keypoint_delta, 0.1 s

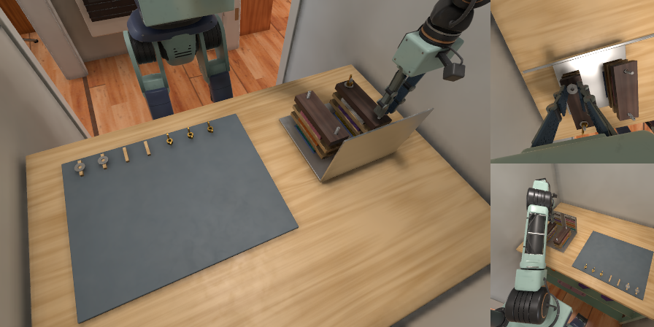R 373 461 469, 0 100 0, -91 0 -41, 24. Base. Camera 605, 4 84 53, 100 -5 0

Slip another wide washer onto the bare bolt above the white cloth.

R500506500491500496509500504 B500500500
